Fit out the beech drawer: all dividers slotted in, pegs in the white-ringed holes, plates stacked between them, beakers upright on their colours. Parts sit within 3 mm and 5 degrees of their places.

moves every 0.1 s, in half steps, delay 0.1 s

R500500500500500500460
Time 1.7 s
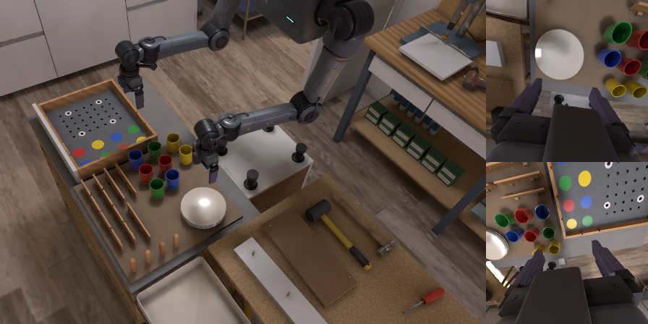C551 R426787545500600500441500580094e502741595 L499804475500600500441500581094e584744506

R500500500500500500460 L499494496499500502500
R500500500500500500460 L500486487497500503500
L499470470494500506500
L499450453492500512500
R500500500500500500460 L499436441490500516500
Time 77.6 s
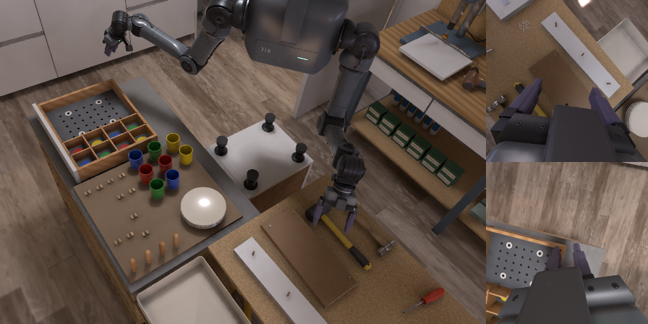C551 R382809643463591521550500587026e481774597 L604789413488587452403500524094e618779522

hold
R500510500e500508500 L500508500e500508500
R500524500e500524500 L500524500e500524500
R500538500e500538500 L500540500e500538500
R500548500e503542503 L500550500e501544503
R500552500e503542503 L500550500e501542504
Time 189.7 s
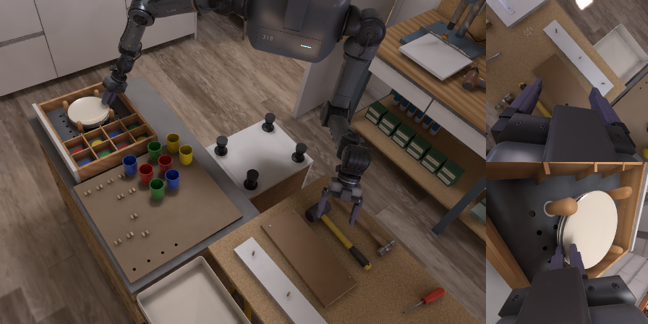C551 R381846597456584468432446450015e434720596 L604776413488587452403500524094e618766522

R510486508
R510480508
R507486504
hold
hold
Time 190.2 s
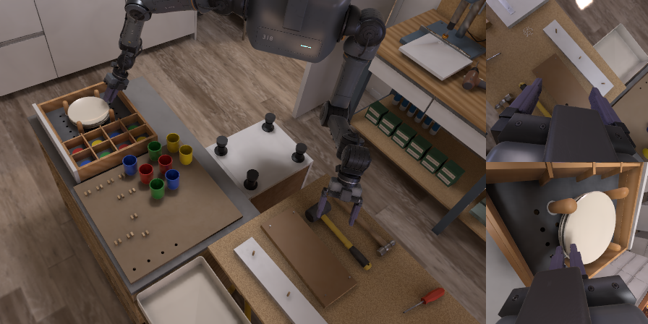C551 R383843598457585469432447450015e432715596 L604776413488587452403500524094e618766522

R500500500
hold
R500492500
R500478500
R505462491499500497540
R517444480500502494540
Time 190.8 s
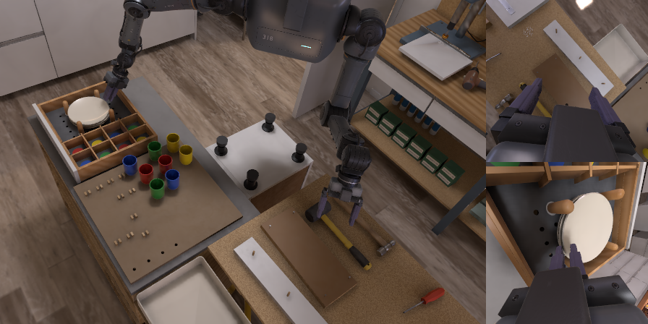C551 R383839598457585469432447450015e431713596 L604776413488587452403500524094e618766522

R537448460499504489540
R557470437498506482540
R575490422497508478540
R578498419499508477540
R575502420499506477535
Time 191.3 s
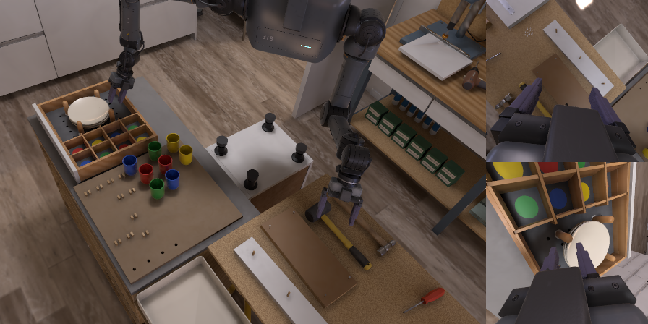C551 R397830583468590469422456455044e425695593 L604776413488587452403500524094e618766522

R575502420498506476500
R577502420498508476500
R575500420498508476500
R575500420499508477500
R575502420499508477500
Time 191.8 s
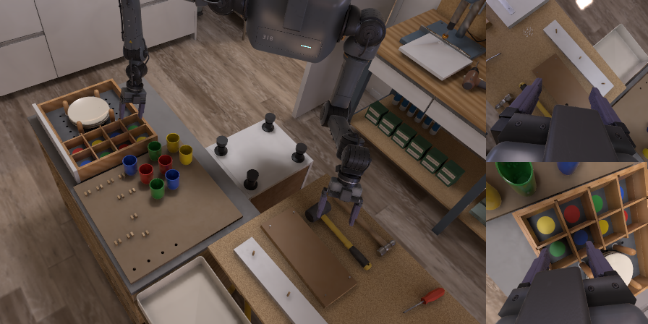C551 R418831560486594469411474461072e425690591 L604776413488587452403500524094e618766522

R576502418497508478500
R576500418497508478500
R572500423499508478500
R565502431498506480500
R552506446499504483500
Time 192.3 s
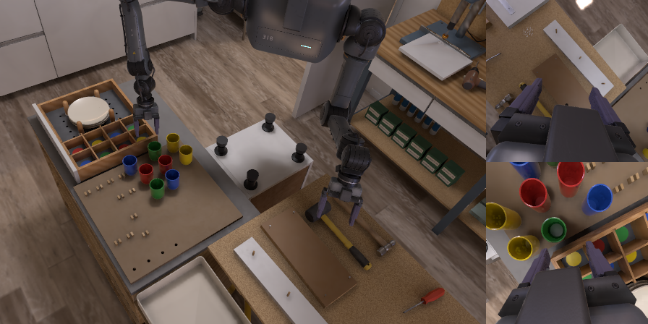C551 R438831539503595468405492469072e424694589 L604776413488587452403500524094e618766522

R535512463499504489500
R518512479500502494500
R507512492
R501508496
hold
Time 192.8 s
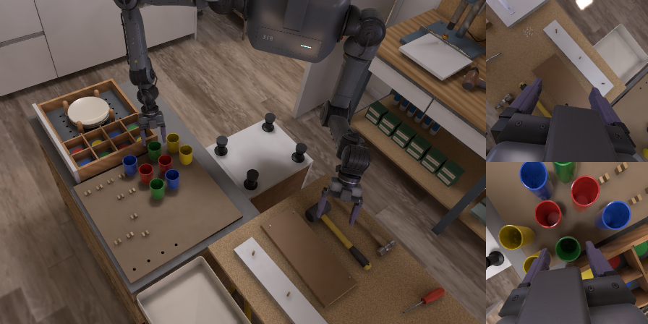C551 R445834531510594468404500471072e425701586 L604776413488587452403500524094e618766522

hold
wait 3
R500510500
R502520501
R503534499
R501542498498502499500
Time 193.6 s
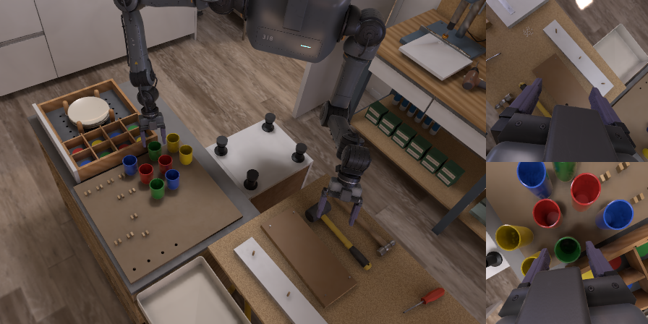C551 R445836531510594468404500471072e425703586 L604776413488587452403500524094e618766522

R501536498
R500524500e504518489
R500510500
hold
hold
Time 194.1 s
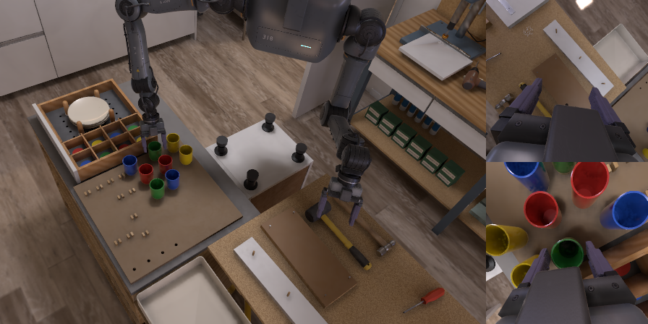C551 R445844531510594467404500471072e427710583 L604776413488587452403500524094e618766522

R500500500500500500478
R500500500
hold
hold
hold
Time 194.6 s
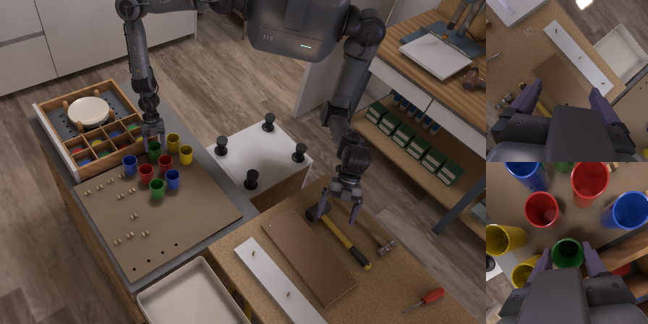C551 R445844531510594467404500471058e427710583 L604776413488587452403500524094e618766522

hold
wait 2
R500488500500500500504
R500470500
R498446499
R496426501
